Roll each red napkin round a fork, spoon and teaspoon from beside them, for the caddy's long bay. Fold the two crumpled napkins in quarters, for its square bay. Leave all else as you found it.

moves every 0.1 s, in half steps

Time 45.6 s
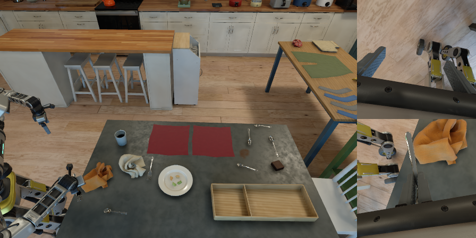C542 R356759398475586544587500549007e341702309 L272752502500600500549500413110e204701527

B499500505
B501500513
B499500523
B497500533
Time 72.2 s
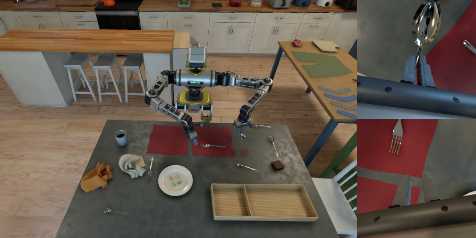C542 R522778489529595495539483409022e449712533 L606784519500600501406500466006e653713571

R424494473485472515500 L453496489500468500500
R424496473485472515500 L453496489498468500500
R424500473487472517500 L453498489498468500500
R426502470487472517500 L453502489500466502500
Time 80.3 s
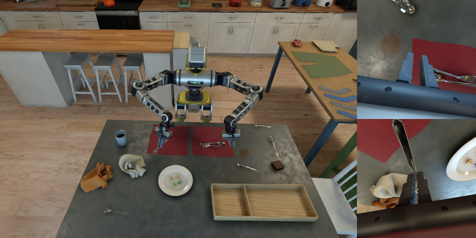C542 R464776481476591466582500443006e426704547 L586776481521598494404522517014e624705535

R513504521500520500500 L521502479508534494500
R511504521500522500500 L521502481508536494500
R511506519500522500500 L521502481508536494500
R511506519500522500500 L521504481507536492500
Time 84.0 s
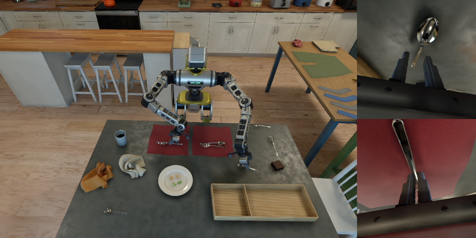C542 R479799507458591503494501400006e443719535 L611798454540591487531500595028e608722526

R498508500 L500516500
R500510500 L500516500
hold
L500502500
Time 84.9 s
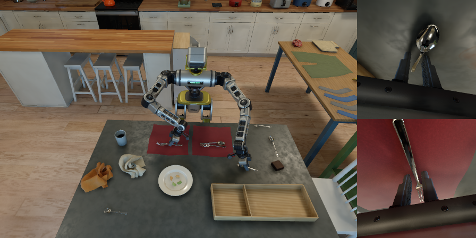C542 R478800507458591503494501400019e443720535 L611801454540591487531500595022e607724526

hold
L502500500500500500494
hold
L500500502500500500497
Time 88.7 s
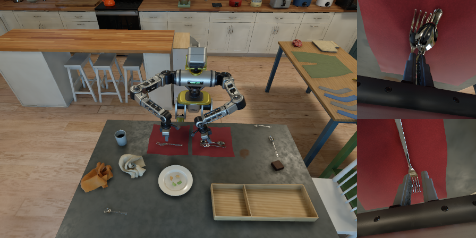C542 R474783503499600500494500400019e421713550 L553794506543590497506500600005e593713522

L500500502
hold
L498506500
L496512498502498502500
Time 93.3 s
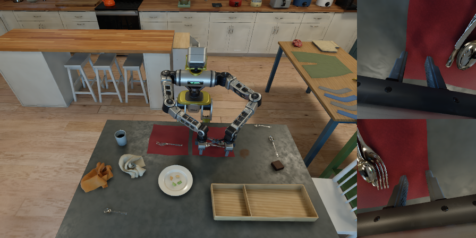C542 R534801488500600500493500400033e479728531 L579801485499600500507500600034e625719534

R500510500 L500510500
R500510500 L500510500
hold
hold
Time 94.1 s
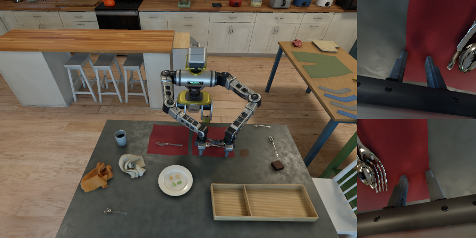C542 R534802488500600500493500400033e479729531 L579802485499600500507500600034e625720534

R500504500 L500506500
R500504500 L500508500
R500504500 L500508500
R500506500
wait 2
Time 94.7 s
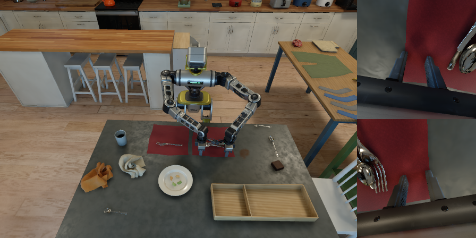C542 R534802488500600500493500400033e479729531 L579803485500600500507500600034e624720534

R500506500500500500495 L500508500500500500495
hold
R500506500500500500495 L500508500500500500495
hold
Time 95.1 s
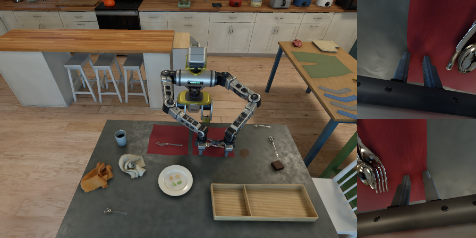C542 R535802488500600499493499400024e479729531 L579803485500600500506500600024e624720534

R500508498500500500495 L502508500500500500495
R500506498
R500506500500500500495 L502508500500500500495
hold
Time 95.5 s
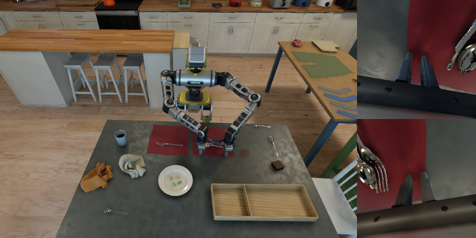C542 R535802488500600499493499400015e479729531 L579803485500600500507500600016e624720534

R500506500502500500495 L500508500500500500495
hold
R500508500500500500497 L502508502502500500497
hold
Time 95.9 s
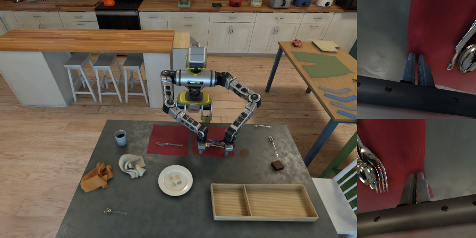C542 R535802488500600499493499400004e479729531 L579803484500600500506500600007e624720534

R498508500500500500497 L500508502500500500497
hold
R500506502 L502510502
hold
L502508502
R500508500
hold
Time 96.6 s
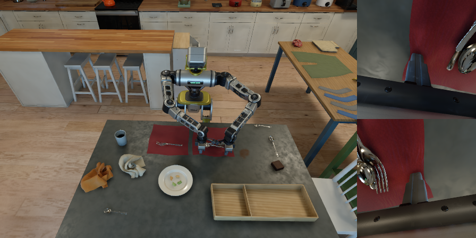C542 R535802488500600499493499400000e479729531 L579803484499600499506501600000e624720534

hold
hold
hold
R498506500
hold
hold
R500508500
hold
hold
L500510502
hold
hold
L502508502
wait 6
L500510502
hold
hold
L502508502
hold
hold
hold
hold
L500510502
hold
hold
L502508502
hold
hold
hold
L500510502
hold
hold
L502508502
hold
hold
hold
L500510502
hold
hold
R500500502 L502502504
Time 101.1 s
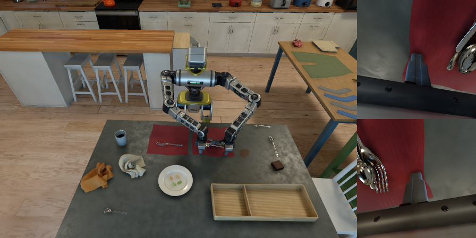C542 R535802488500600499493499400000e479729531 L579803484500600499506501600000e624720534

R500494504 L502496504
R500488502 L500490504
R498484502 L498484504
R498484504 L500484504
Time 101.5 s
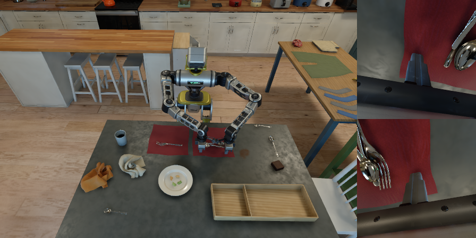C542 R535800489500600499493499400000e478728530 L579801485500600500506500600000e625719535

R500486502 L500486502
L500492500
R500498500
hold
hold
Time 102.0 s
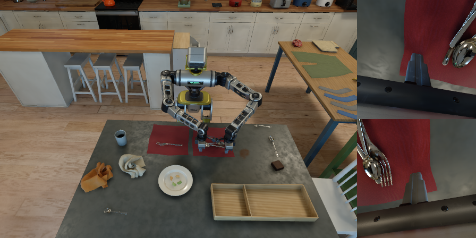C542 R534798489500600499493499400000e477726530 L579799486499600500506500600000e626718535

R492500500502500500540 L510500503500500500540
R484502501502500500540 L518500507500500500540
R480502501500500500540 L520500507500500500540
R480502501500500500538 L520500507502500500526
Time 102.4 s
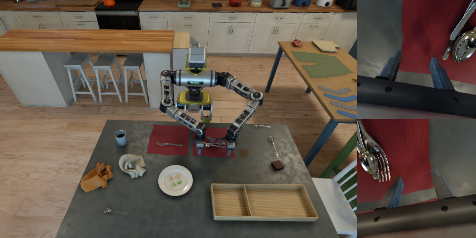C542 R531798490500600500493500400066e474726530 L583799487499600500506500600065e628718537

R480502501 L520500507
R482502501 L520502505500500498500
R488506501 L512506503
R496510500500498502500 L504510502
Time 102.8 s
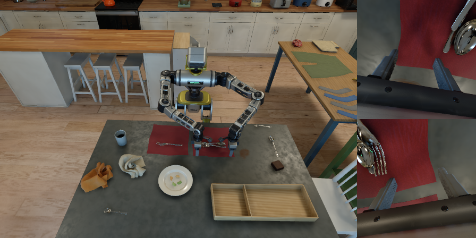C542 R528799490500600500494500400078e471726530 L586799488500600500506500600066e631718538

R500512500 L500512500
R500510500500500500500 L500510500
R500510500 L500510500
R500510500 L500510500
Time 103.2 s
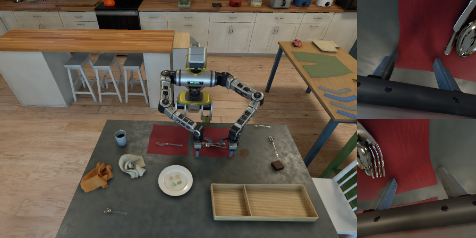C542 R528802490500600500494500400078e471728530 L587802488500600500506500600066e630720538

L500508500
R500502500
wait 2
R500502500 L500502498
R500504500 L500504498
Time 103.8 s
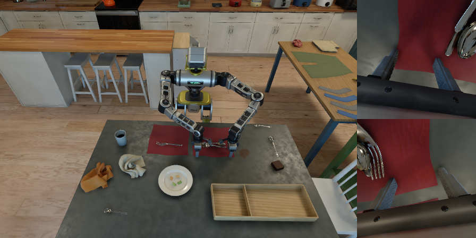C542 R528802490500600500494500400078e472728530 L587803488500600500506500600066e630720538

R500504500 L498506500
R500504500 L500510502
hold
R500506500
L500508500
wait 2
L500510502
hold
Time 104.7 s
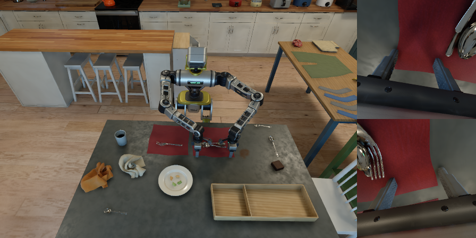C542 R528802490500600501494501400078e472728530 L587803488500600500506500600066e630720538

hold
R500506500500500500497 L500508500500500500497
L500510500500500500508
R500506498498500500497 L500510502500500500497
L500508502
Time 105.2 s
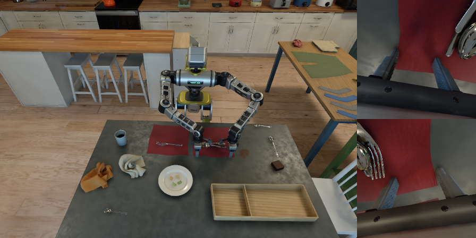C542 R528803490500600501494501400072e472728530 L586803488500600500507500600060e630720538

R500506498498500500497 L500508500500500500497
L500510500
R500504498500500500497 L500510500500500500497
hold
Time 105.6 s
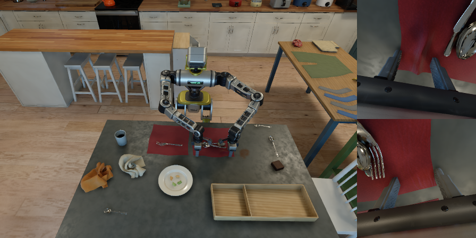C542 R528802490500600501494501400067e472728530 L586803487500600500507500600055e630720538

R500506498498500500497 L502508502500498500497
hold
R500506498498500500497 L502508502500500500497
L500510500
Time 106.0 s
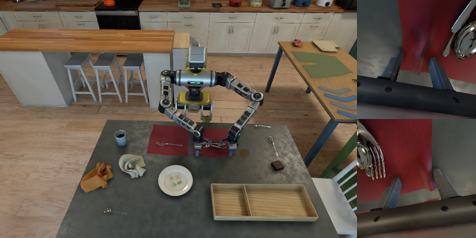C542 R528802490500600501494501400061e472728530 L586803488500600500506500600049e630720538

R500506498500500500497 L502510500500500500497
hold
R500506498498500500497 L502510502500500500497
hold
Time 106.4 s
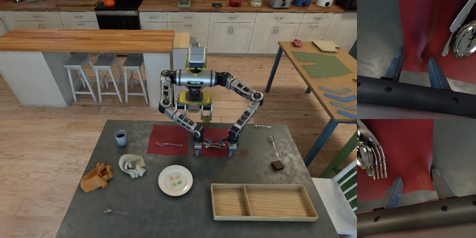C542 R528802490500600501494501400055e472728530 L586803488500600500506500600043e630720538

R498506498500500500497 L502510500500500500497
hold
R500506498498500500497 L502510500500500500497
hold
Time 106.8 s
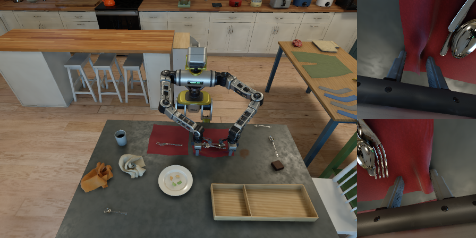C542 R528802490500600501494501400049e472728530 L586803487500600500506500600038e630720538

R500508498500500500497 L502510502500500500497
hold
R498508498498500500497 L502510500500500500497
hold
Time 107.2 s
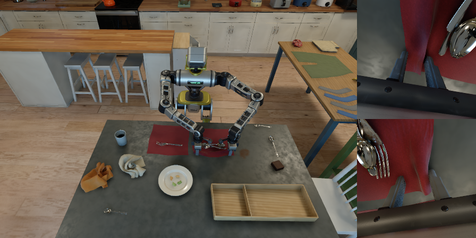C542 R528803490500600501494501400044e472728530 L586803488500600500506500600032e630721538

R498508498498502500497 L502510500502500500497
hold
R500508498500500500497 L502510502500500500497
hold
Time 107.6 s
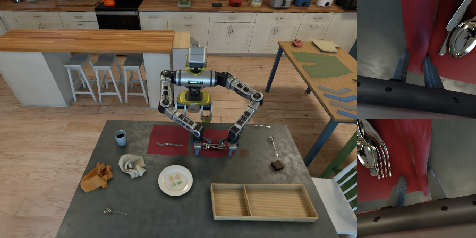C542 R528802490500600501494501400038e472728530 L586803487500600500506500600027e630721538

R500508498498500500497 L502510502500500500497
hold
R498508498500500500497 L502510502502500500497
hold
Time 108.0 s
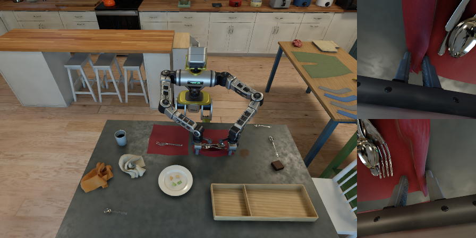C542 R528802490500600501494501400033e472728530 L586803488500600500506500600021e630721538

R500508498498500500497 L502510502500500498497
hold
R498506498500500500497 L502510502502502500497
hold
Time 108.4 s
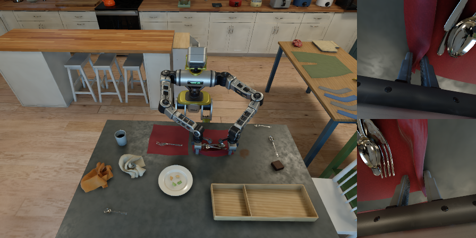C542 R528802490500600501494501400027e472728530 L586803488500600500506500600016e630721538

R500506496500500500497 L502510502500500500497
hold
R500508498498500500497 L502510502502500500497
L502510502502500500500
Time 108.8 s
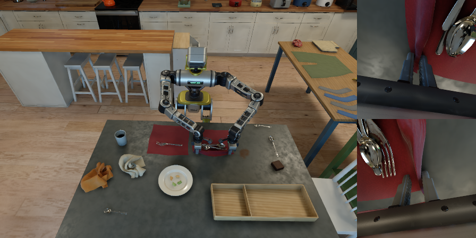C542 R528802490500600500494501400021e472728530 L586803488500600500506500600011e630721538

R498508500500500500497 L502510502500500500497
hold
R498508498500500500497 L502510500502500500497
hold
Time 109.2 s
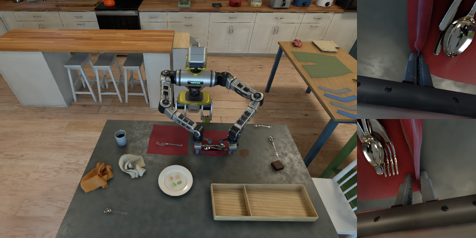C542 R528802490500600501494501400016e472728530 L586803488500600500506500600002e630721538

R498508498500500502497
L502510502
R498510498500500500497
L502510502500500500496
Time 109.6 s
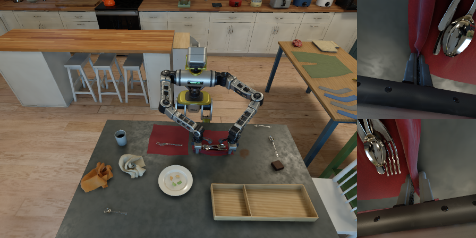C542 R528802490500600501494501400011e472728530 L586803488500600500506500600002e630721538

R498508498498500500497
hold
R498510500 L502510502502500500508
hold
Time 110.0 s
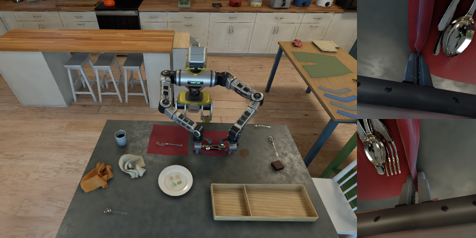C542 R528802490500600500494500400007e472728530 L586803488500600500506500600002e630721538

hold
hold
R498508500
hold
hold
R498510500
hold
hold
R498508500
hold
R498510500
hold
hold
hold
R498508500
hold
hold
R498510500
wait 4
R498508500502500500497 L502510502500500500505
